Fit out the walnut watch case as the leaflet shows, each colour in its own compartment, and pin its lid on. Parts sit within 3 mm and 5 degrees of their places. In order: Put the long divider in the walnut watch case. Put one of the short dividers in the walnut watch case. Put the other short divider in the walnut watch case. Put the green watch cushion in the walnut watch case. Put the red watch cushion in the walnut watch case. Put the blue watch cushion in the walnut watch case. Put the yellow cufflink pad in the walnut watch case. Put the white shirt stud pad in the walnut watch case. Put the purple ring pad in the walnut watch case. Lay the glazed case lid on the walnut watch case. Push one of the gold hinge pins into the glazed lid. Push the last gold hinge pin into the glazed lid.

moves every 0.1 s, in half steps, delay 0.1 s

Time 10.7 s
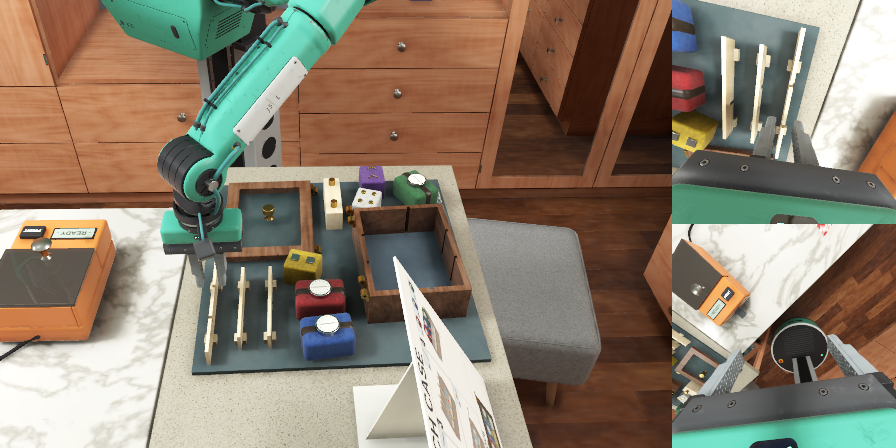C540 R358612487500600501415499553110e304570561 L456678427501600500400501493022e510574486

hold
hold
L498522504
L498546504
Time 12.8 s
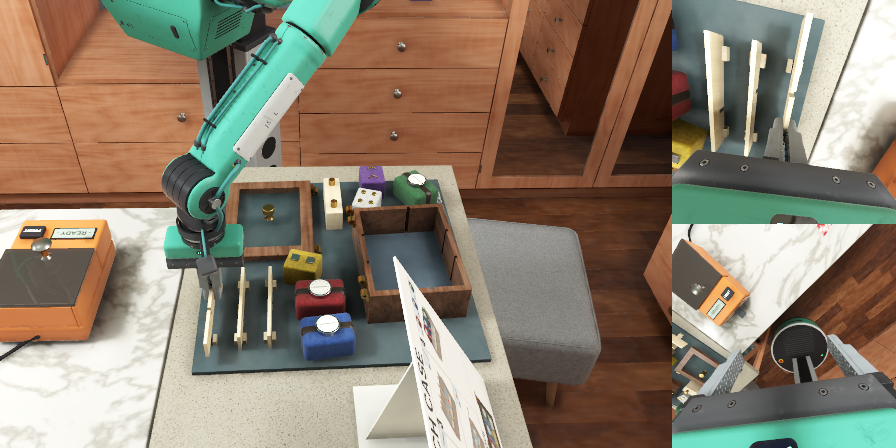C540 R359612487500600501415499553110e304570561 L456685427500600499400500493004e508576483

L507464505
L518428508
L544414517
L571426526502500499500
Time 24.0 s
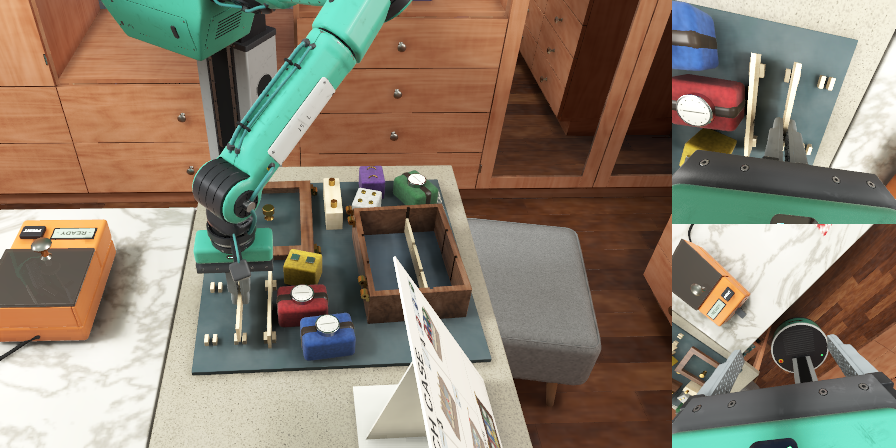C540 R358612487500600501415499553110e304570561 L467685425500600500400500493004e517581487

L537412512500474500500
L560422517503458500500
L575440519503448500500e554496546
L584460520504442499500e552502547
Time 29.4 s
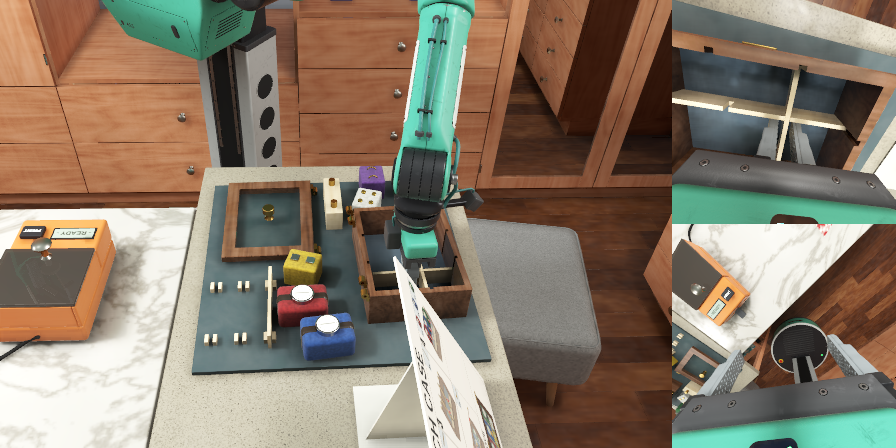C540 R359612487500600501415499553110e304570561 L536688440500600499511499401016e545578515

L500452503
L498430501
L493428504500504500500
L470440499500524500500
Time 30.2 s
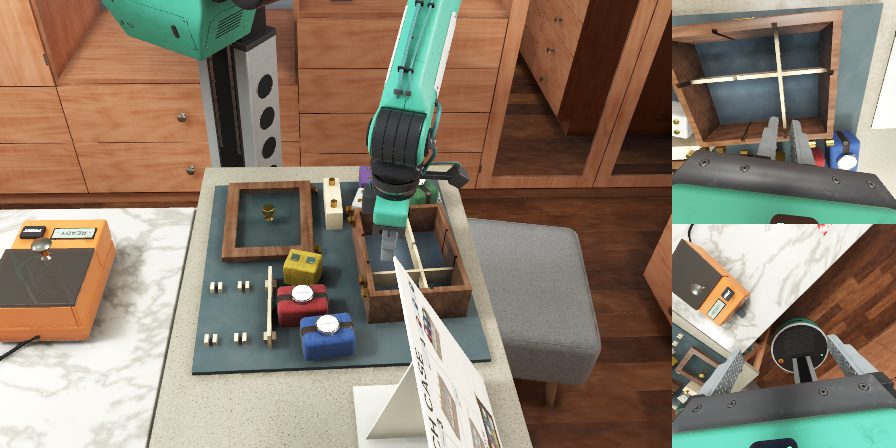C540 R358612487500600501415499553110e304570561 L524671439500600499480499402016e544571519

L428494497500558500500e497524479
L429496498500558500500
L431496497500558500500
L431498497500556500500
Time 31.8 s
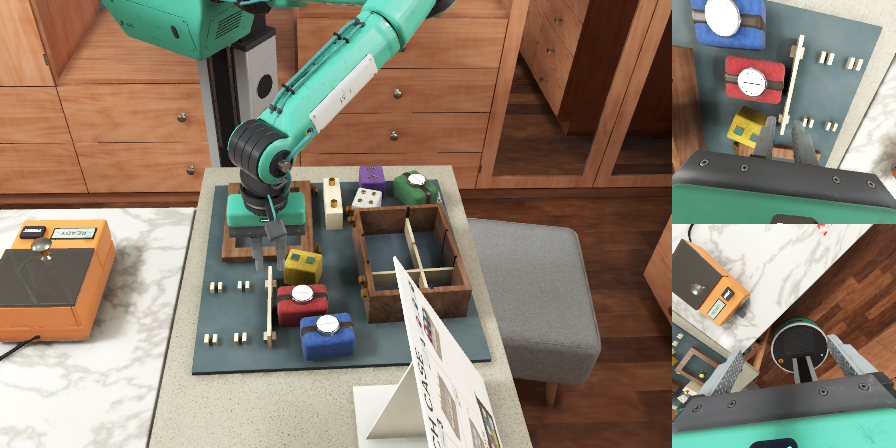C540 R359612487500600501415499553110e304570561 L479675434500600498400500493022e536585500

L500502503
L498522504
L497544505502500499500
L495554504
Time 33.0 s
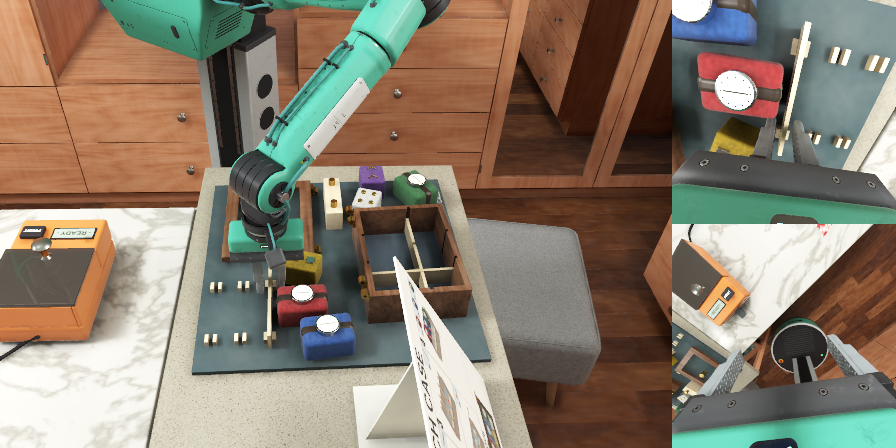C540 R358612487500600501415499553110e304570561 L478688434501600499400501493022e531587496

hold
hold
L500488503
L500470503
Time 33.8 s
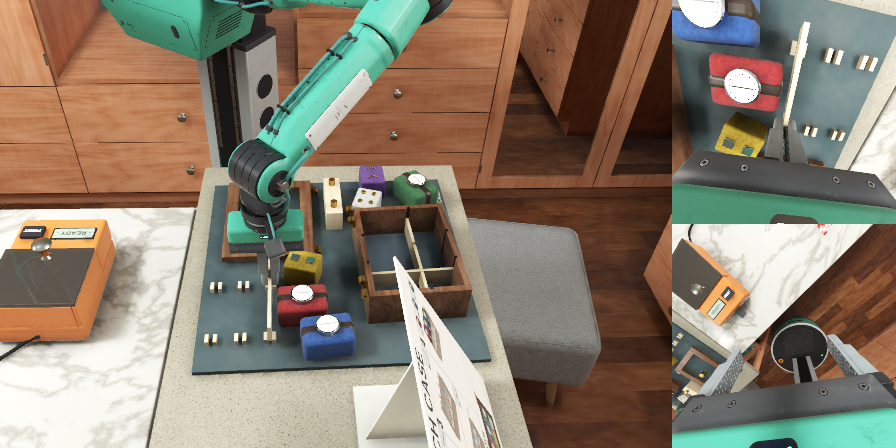C540 R359612487500600501415499553110e304570561 L478683434501600499400500493004e533586497

L504464505500504500500
L511432506500510500500
L526422514500520500500
L541434520502528499500e550542541
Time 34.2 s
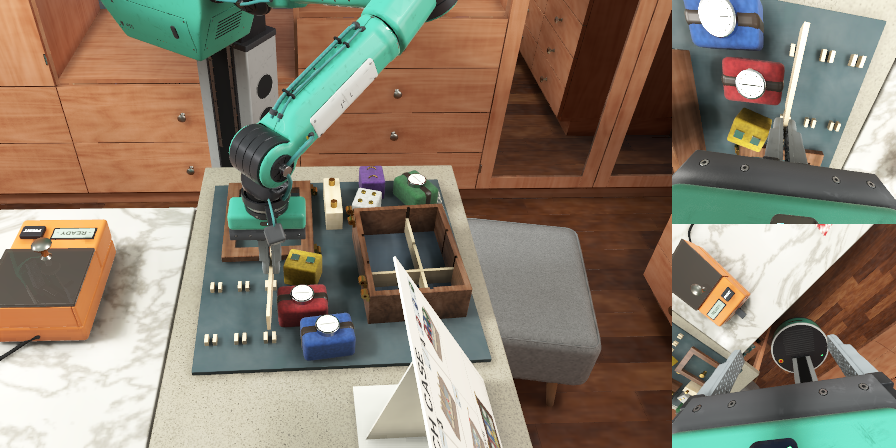C540 R358612487500600501415499553110e304570561 L480675434500600499400500498004e536586500

L547446520503532500500e547546541
L550462520504534499500e529512533
L551474522503536497500e512462529
L552476523502538496500e508440533
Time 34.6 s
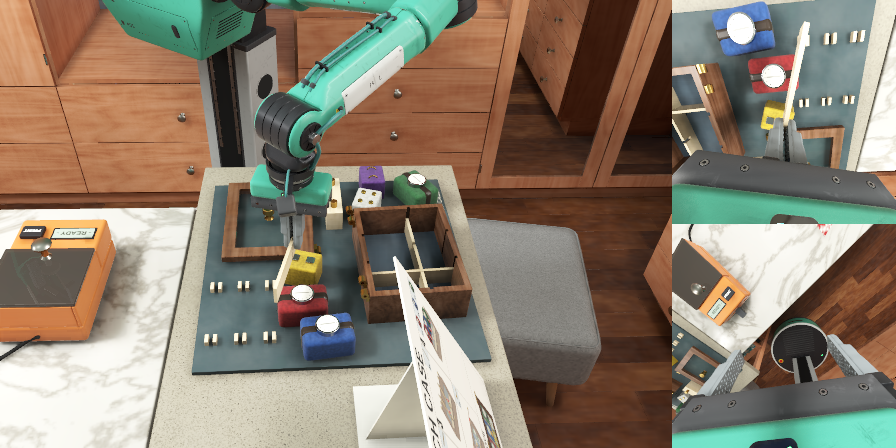C540 R359612487500600501415499553110e304570561 L490665438500600501402500521004e545593509

L563478530502544499500e508446536
L576482532503552497500e511450543
L586490531503558497500e511454546
L586494531503560497500
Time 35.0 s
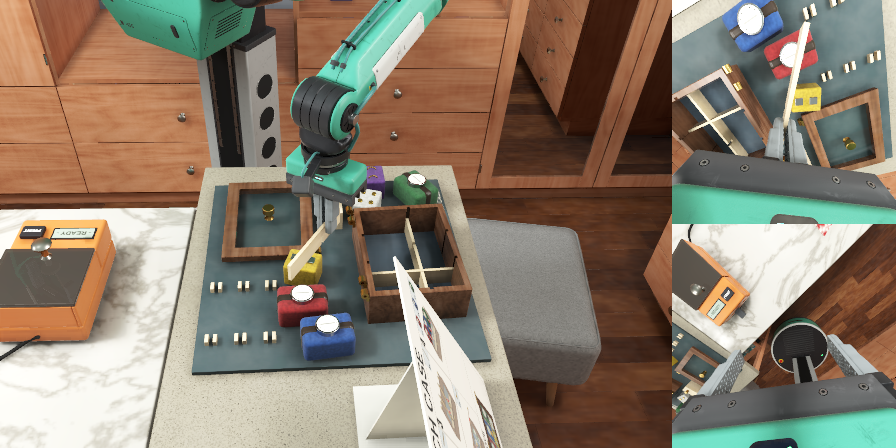C540 R358612487500600501415499553110e304570561 L504662444502600502415501553004e547580518

L583496531503558497500
L583496531503558497500
L584500532502558496500
L586500531502558496500
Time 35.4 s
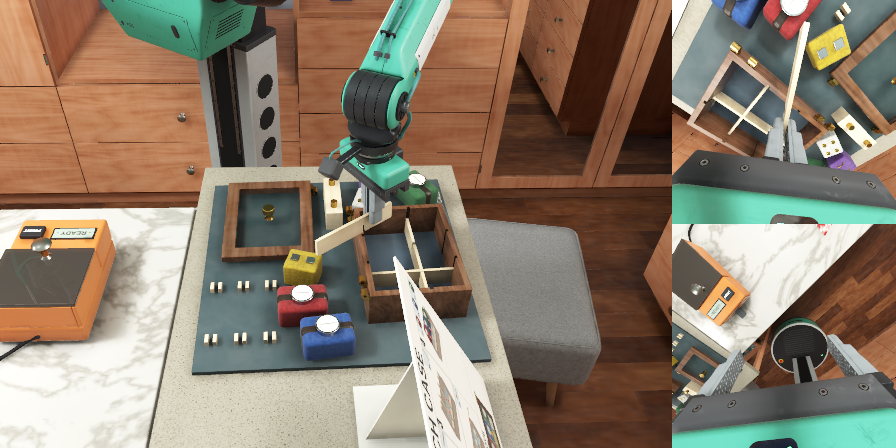C540 R358612487500600501415499553110e304570561 L522662450504600503444500583004e549572528

L585502530502558496500
L580506528500556497500
L559520522500542497500
L537530515500526497500
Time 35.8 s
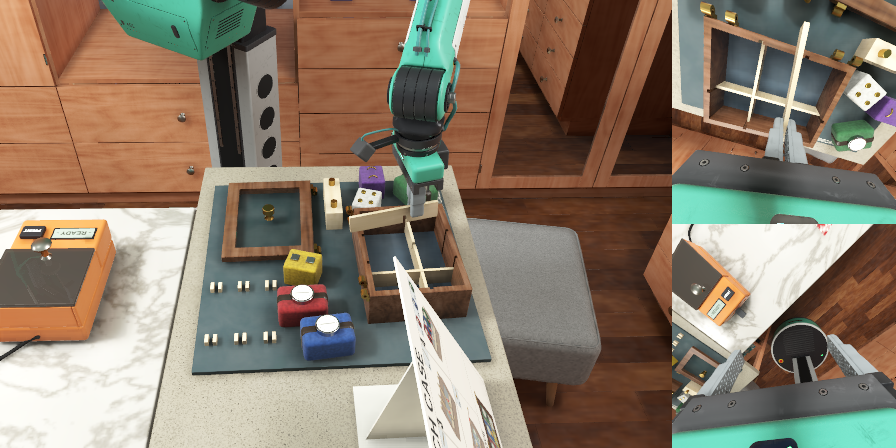C540 R359612487500600501415499553110e304570561 L540664456507600501481501598004e551569537

L516522510499512498500
L504506505499504498500
hold
L498496504500500500500
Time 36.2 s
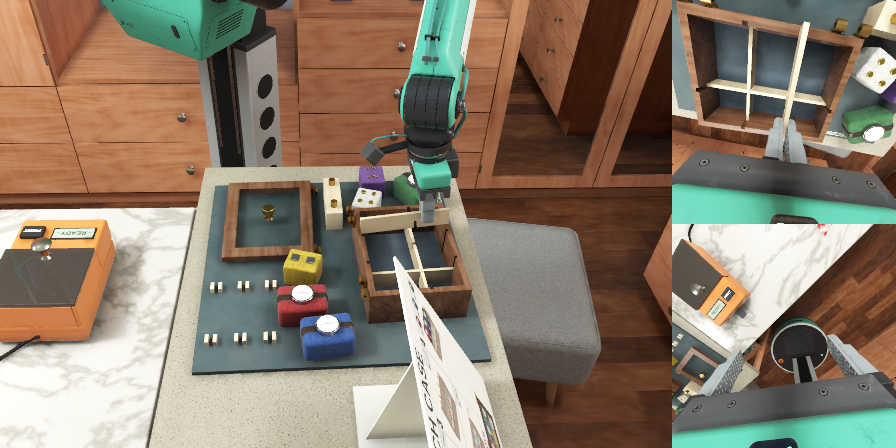C540 R359612487500600501415499553110e304570561 L543668457509600500489501599004e552570538

L500498503
L504502505
L507506508500498500500
L505510506
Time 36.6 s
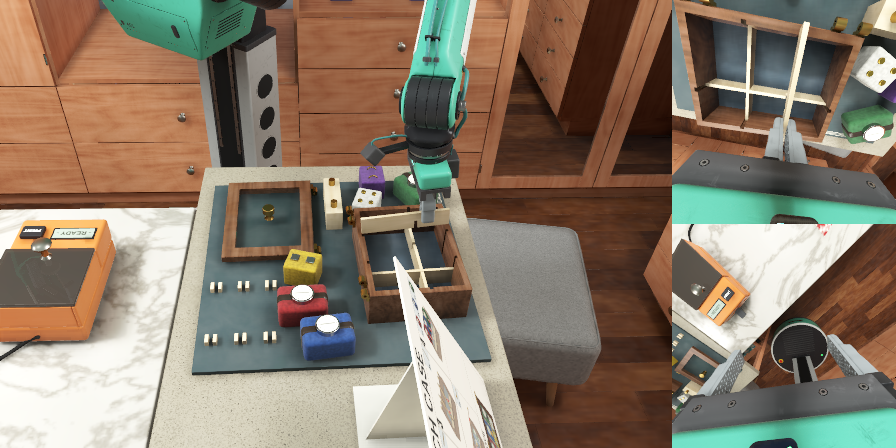C540 R359612487500600501415499553110e304570561 L543668457509600500489501599004e552570538

L501514504
L497512503
L494506502500500503500
L495504504500500506500
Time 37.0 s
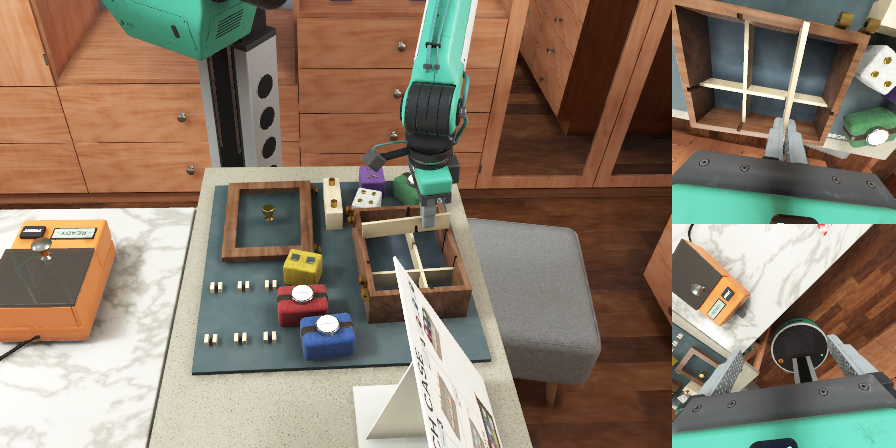C540 R359612487500600501415499553110e304570561 L544671458508600500488501599004e552571537

L498506504499500508500
L500510503498500510500
L500510503498500510500
L498504501498500507500
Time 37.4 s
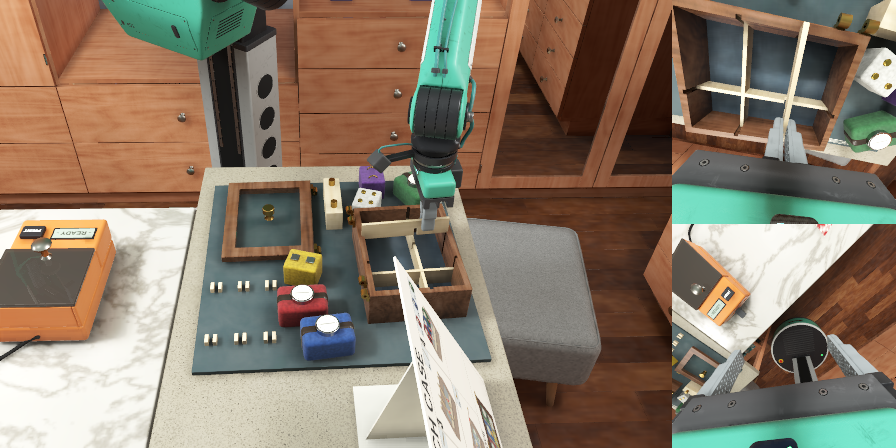C540 R359612487500600501415499553110e304570561 L544673458502600499488501599004e553572538

hold
hold
L500510503
L500524503
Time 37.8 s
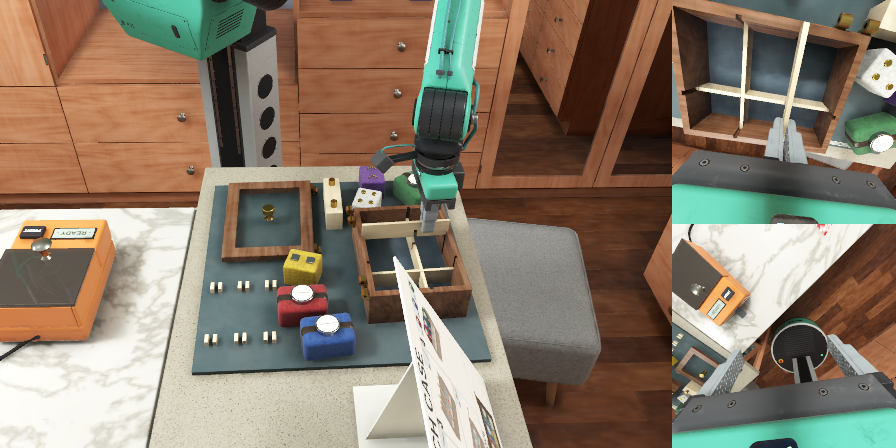C540 R359612487500600501415499553110e304570561 L544674458500600499488501599004e554573538

L500534503
L500536503
L500532503
L500524503
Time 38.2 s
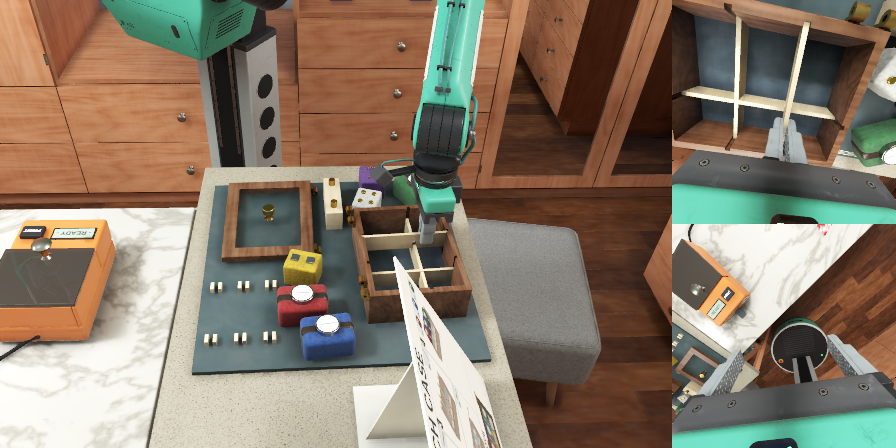C540 R359612487500600501415499553110e304570561 L544681458500600499488501599004e554576536

L500520503
L498520504
L500512503
L500502503
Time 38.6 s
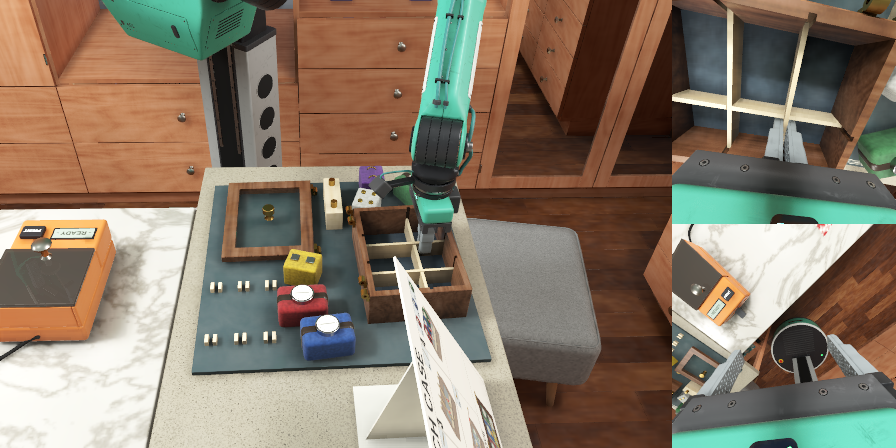C540 R359612487500600501415499553110e304570561 L544686458500600499488501599004e554578534

hold
hold
L500498503500500500512
hold
hold
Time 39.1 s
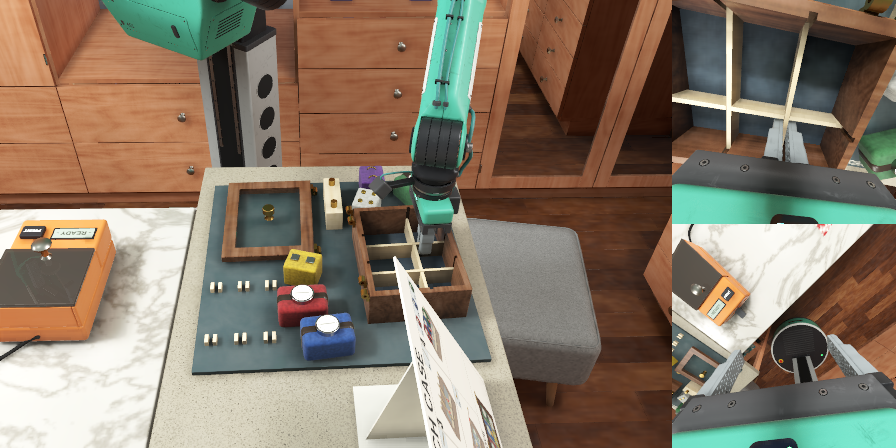C540 R358612487500600501415499553110e304570561 L544686458500600499488501599015e554578533

hold
hold
hold
L498478501
L498460501
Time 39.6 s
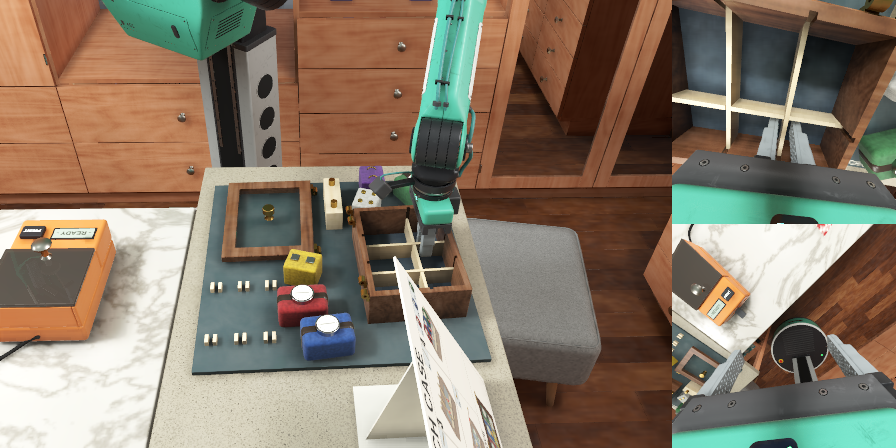C540 R359612487500600501415499553110e304570561 L544686458500600499488501599016e554578533

L500442503
L499434508500498500507
L499434530500492500500
L499446557500482500509
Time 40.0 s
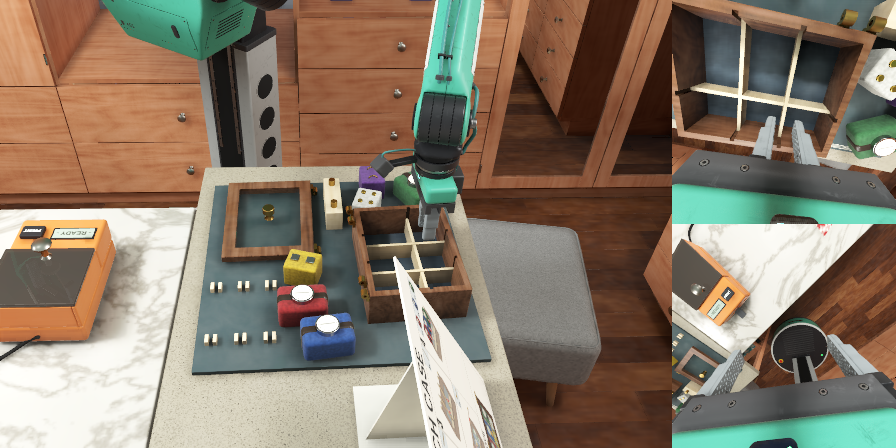C540 R359612487500600501415499553110e304570561 L544674458500600499487501599023e554574538

L499464581500476500500
L500480591500472500509
L500490594501470502500e484450554
L500496594501470502509
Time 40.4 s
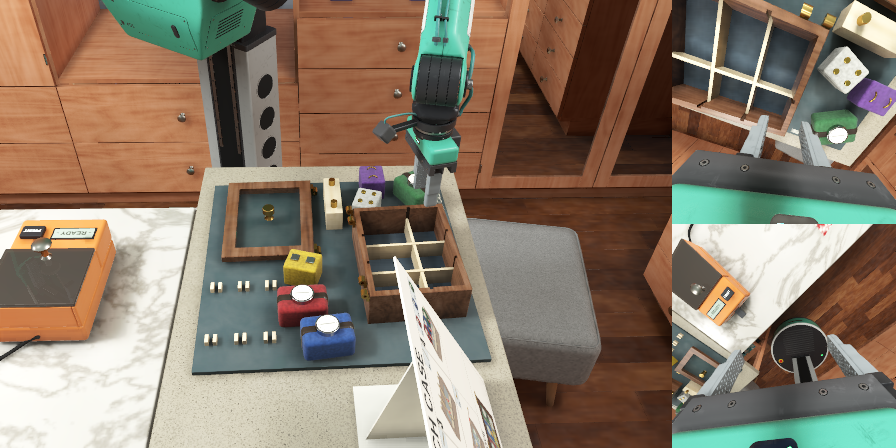C540 R358612487500600501415499553110e304570561 L543668475500600499469501595041e552563550

L500500594500470500500
L498504592500470500504
L499508578500476500500
L498512558500482500500
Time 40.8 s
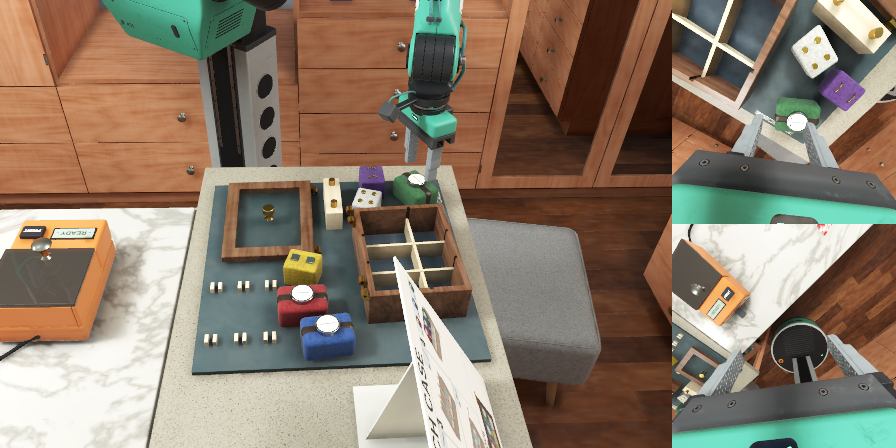C540 R358612487500600501415499553110e304570561 L543669494500600499449501586054e548553562

L499510533
hold
hold
hold
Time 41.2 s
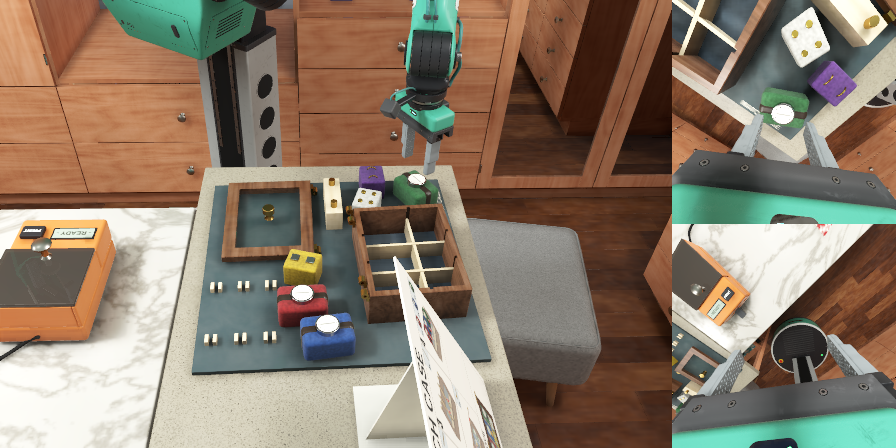C540 R359612487500600501415499553110e304570561 L543671499500600499444501583054e546551566

L500518503501500502500
L501538504
L501546502
L501540502
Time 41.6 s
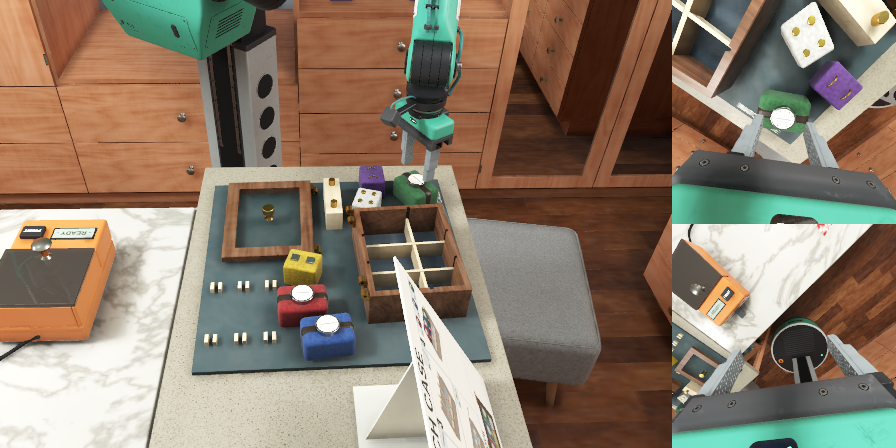C540 R358612487500600501415499553110e304570561 L543676499500600499444500583054e547553563

L500524503
L500508506
hold
L498498504
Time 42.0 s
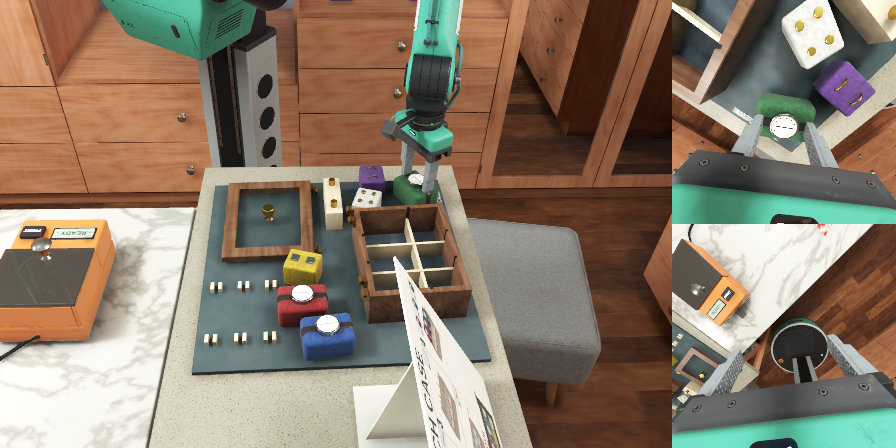C540 R359612487500600501415499553110e304570561 L544681499500600499444500583054e549556559

L498498501500500500460
L498498501500500500460
L500498503500500500460
L500498503500500500490
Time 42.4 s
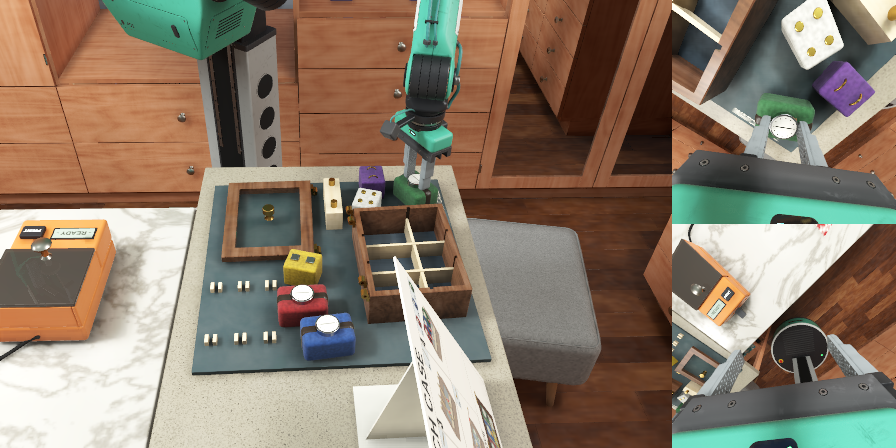C540 R359612487500600501415499553110e304570561 L543681499500600500444500583034e549556559

L500498503500500500490
L500498503500500500490
L500498503500500500490
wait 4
L498466501500498500500
L497434497500494500500
L491412484499482498500e476464527
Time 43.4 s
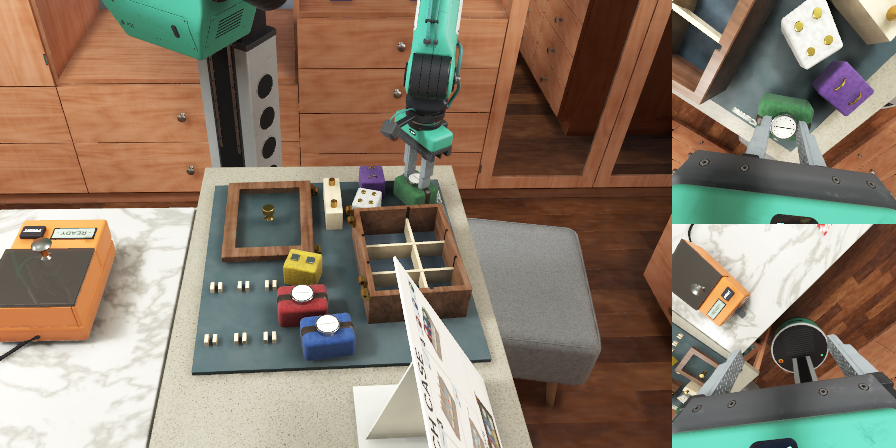C540 R359612486500600501415499553110e304570561 L543679499500600500444500583033e548555560

L482412468500470500500e474464507
L475430453500458500500
L472454444500448500500
L471474440500444500500
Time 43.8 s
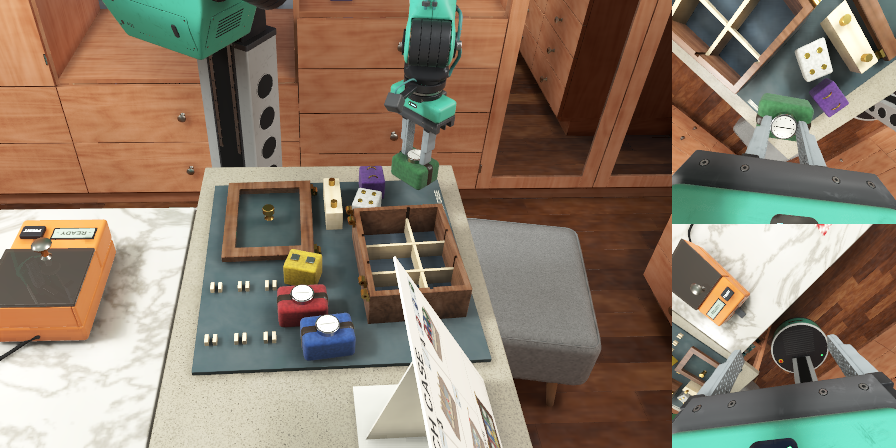C540 R358612487500600501415500553110e304570561 L540662492500600499429500570033e543547563

L471488440498444501500
L470494441498444501500e482494431
L470498444498444501500e478494429
L470502441500444500500e476498428
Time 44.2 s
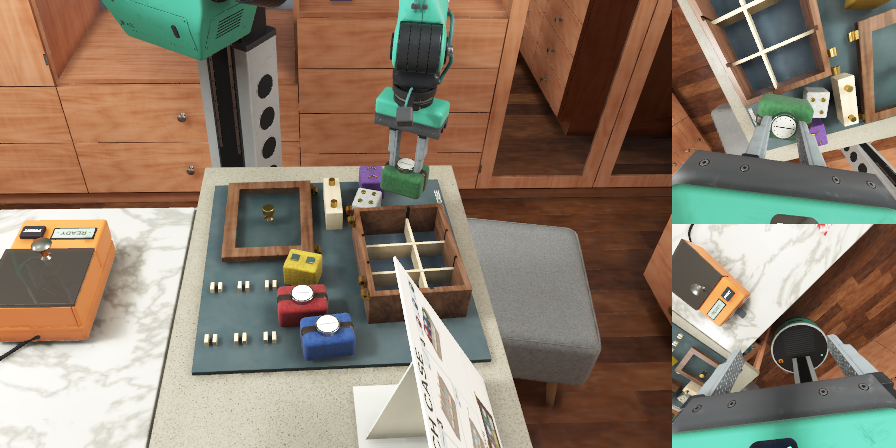C540 R359612487500600501415499553110e304570561 L535659479500600500407500536033e539545551

L471506443500444500500e478504429
L475510450498452501500e480506438
L481514463498462501500
L490508482497478500500
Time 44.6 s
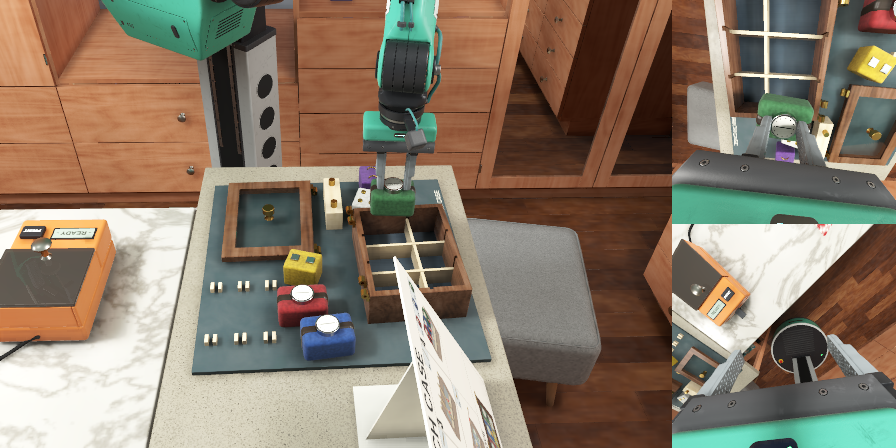C540 R358612486500600501415499553110e304570561 L528660467499600500400499497033e534545537

hold
hold
L500496503
L498500501
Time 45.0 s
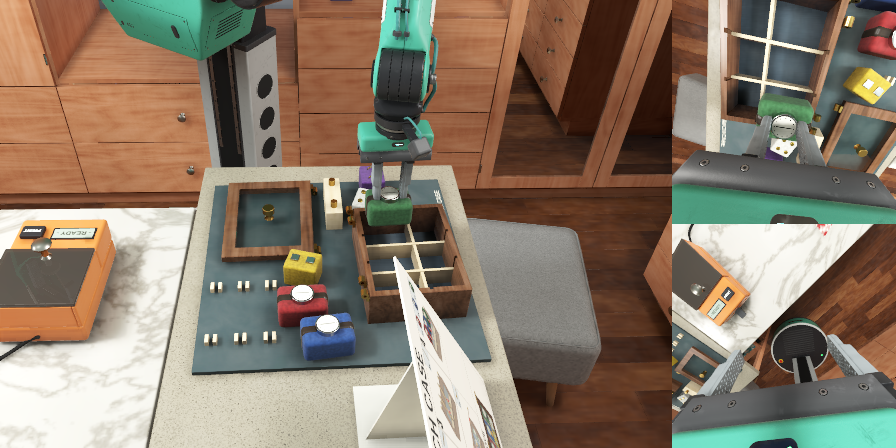C540 R359612487500600501415499553110e304570561 L527662464499600498401499488033e533545534

L497506500
L496514501502500499500
L497532503
L500548503
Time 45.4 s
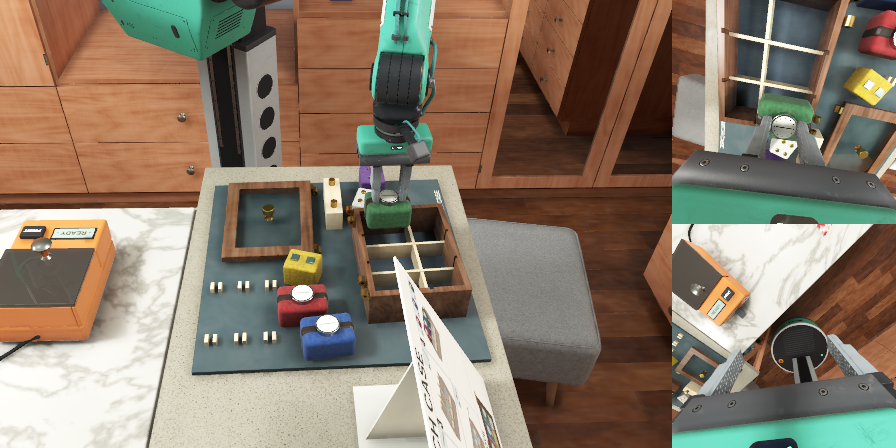C540 R359612487500600501415499553110e304570561 L527664463500600499401500488033e533546532

L501552504
L500546503
L498538504e502520472
L498528504e500516476
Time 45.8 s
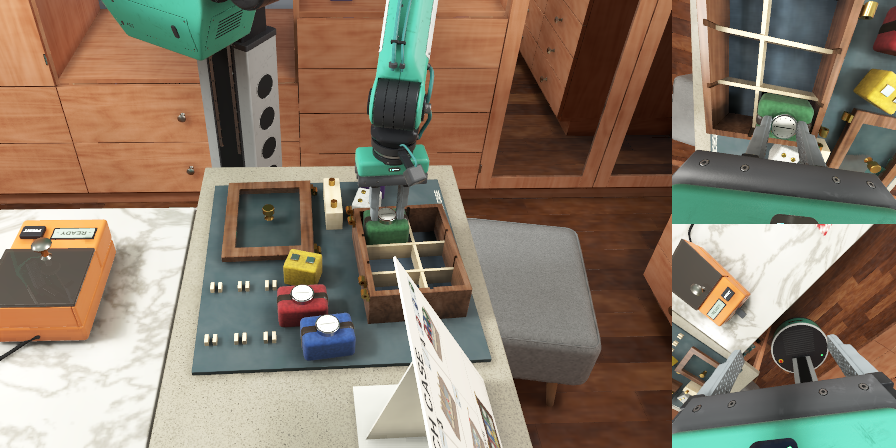C540 R359612487500600501415499553110e304570561 L527674463500600500401500488033e535551526

L498514504e501512486
L500504503e500508494
Le499504496
hold
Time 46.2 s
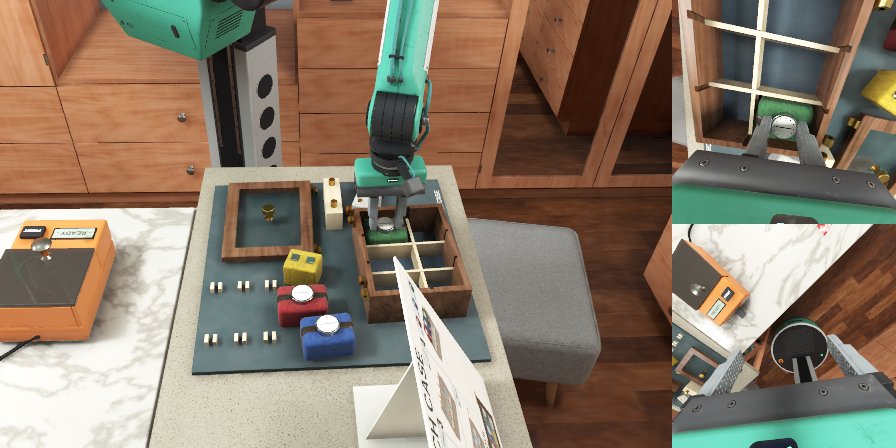C540 R358612487500600501415499553110e304570561 L527678463500600499401500488033e535553524

L500498503500500500511
hold
hold
hold
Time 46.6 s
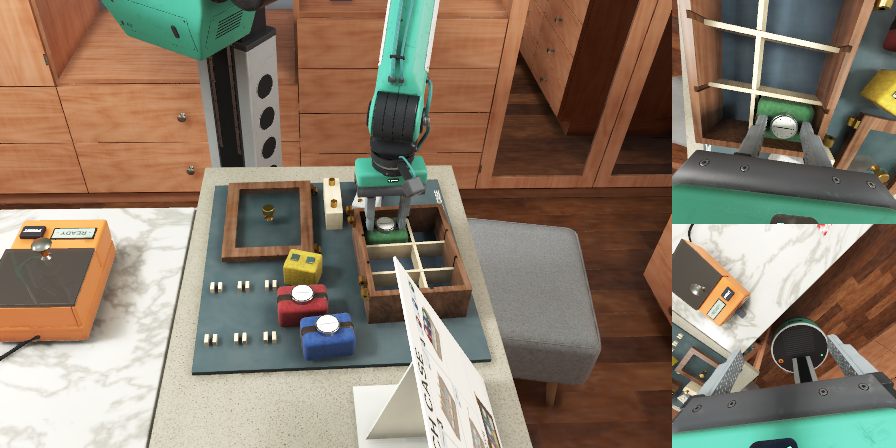C540 R359612487500600501415499553110e304570561 L527679463499600499401499488044e535553524

hold
hold
L499466498
L493438492499500498503
L469438468
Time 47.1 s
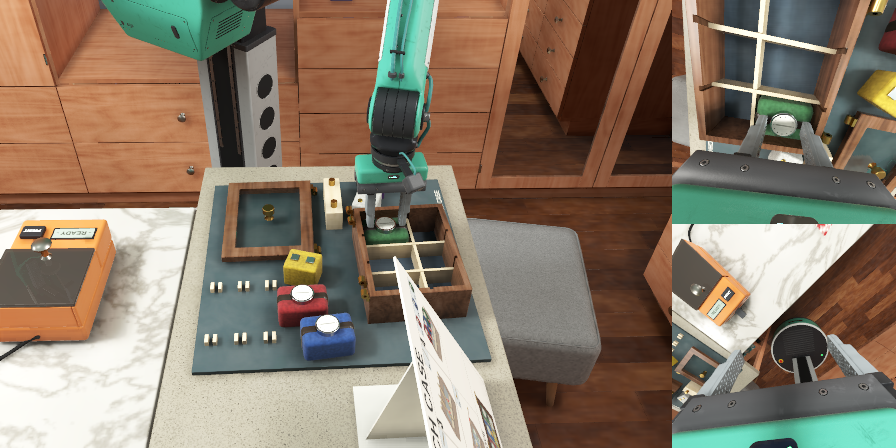C540 R359612486500600501415499553110e304570561 L527675463500600499401500488045e535552525

L444462443500502500500e481504463
L433484426e478520439
L430494420500502500503e476528433
L431496422e474532435
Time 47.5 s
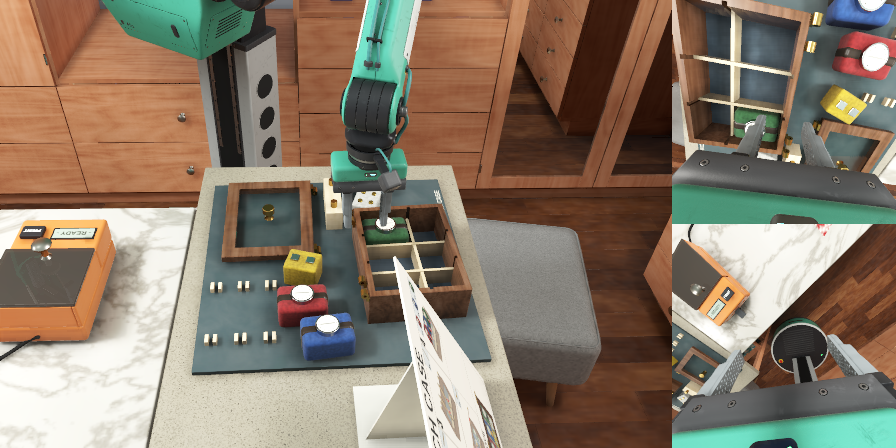C540 R358612487500600501415499553110e304570561 L515668450500600499401500489050e531551520

L431496425498502501503e470534433
L431498425
L433504426
L442512437e460534436
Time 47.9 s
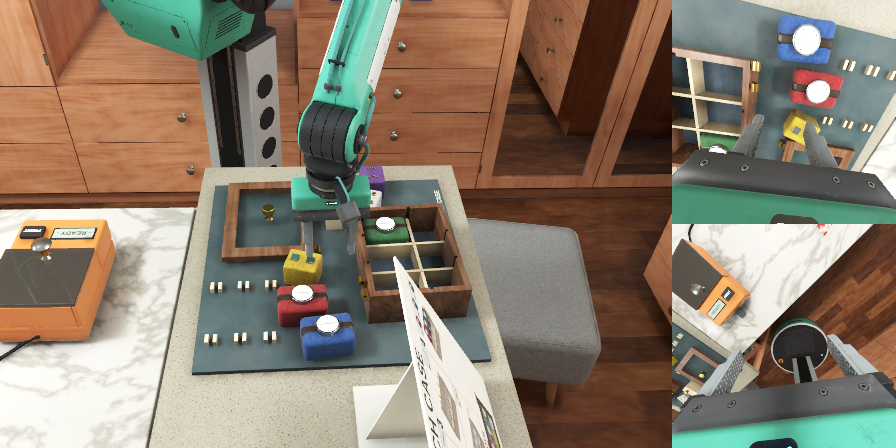C540 R359612487500600501415499553110e304570561 L501668433500600499400500490053e525557507

L456514450499502498500
L475508474
hold
L500496503
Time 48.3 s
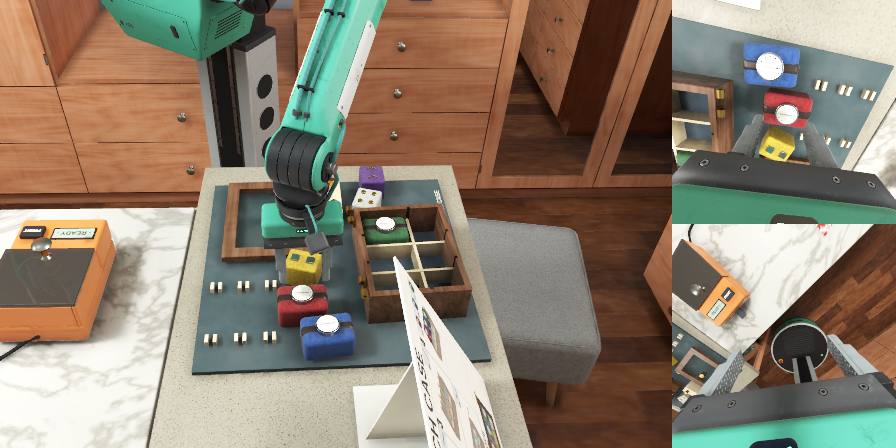C540 R358612486500600501415499553110e304570561 L493670424501600500400501491053e518562497

hold
L500502503
L496518501498498501500
L494534502
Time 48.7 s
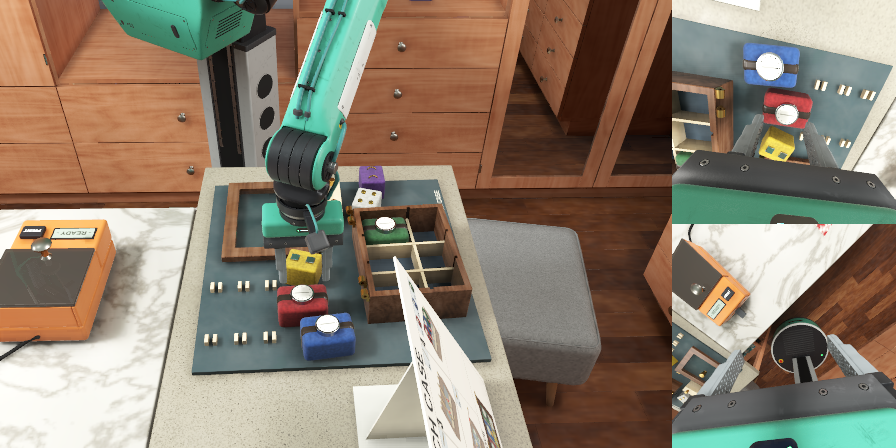C540 R359612487500600501415499553110e304570561 L493671424501600499400501491053e518562497

L495540504
L498538504
L498524504
L498508504
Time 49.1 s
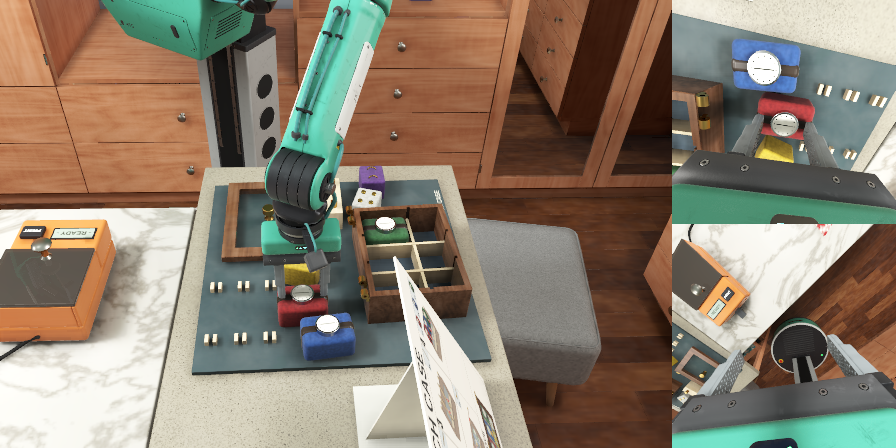C540 R359612487500600501415499553110e304570561 L492680424500600499400500491053e518567494

L498498504500500500500
hold
L500498503
L500498503500500500460
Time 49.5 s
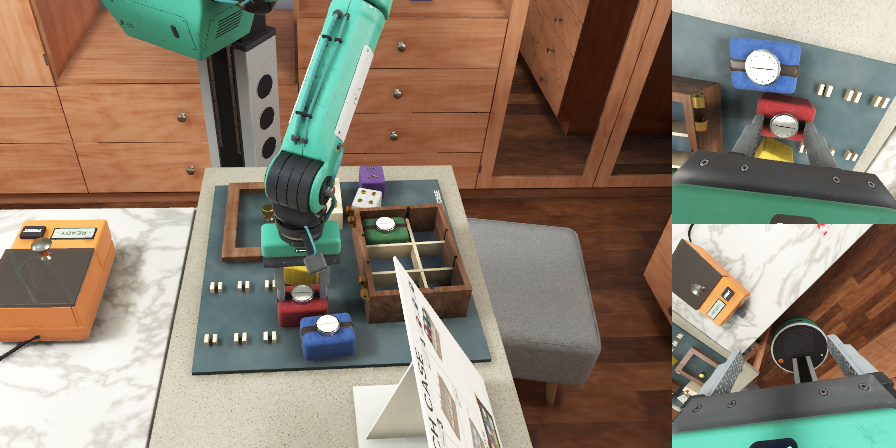C540 R358612487500600501415499553110e304570561 L492680424500600499400500490053e518567493

L500498503500500500460
L500496503500500500460
L500496503500500500464
L500496503
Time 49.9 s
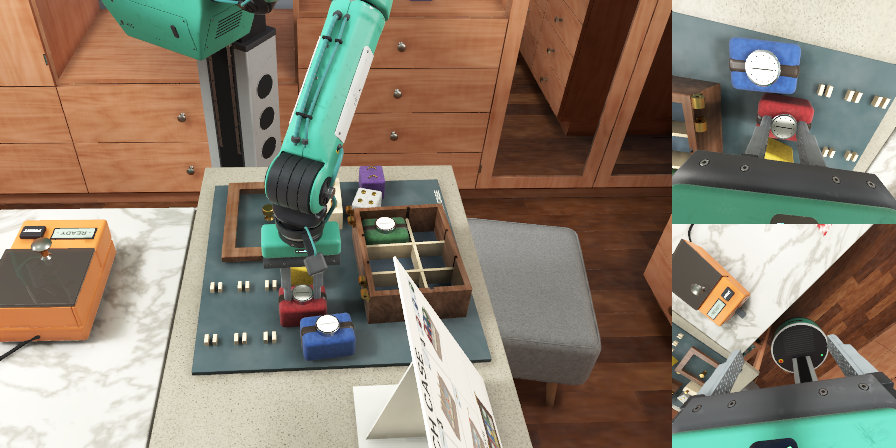C540 R359612487500600501415499553110e304570561 L492680424500600499400500490033e518568493

hold
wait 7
L501466504e495486507
L501438504e500470518
L511416506e509466529
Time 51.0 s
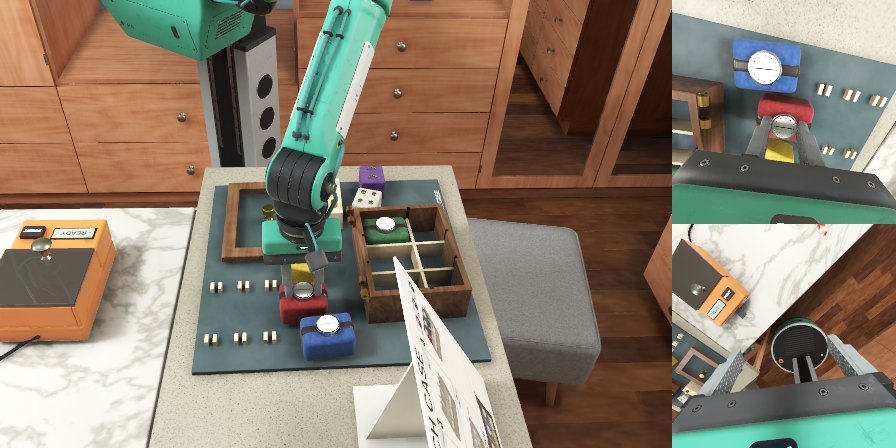C540 R359612486500600501415499553110e304570561 L492676424500600499400500491033e518566494

L529414509e520470535
L553426512e530480540
L573446513e536490538
L585468515500498500500e539502535
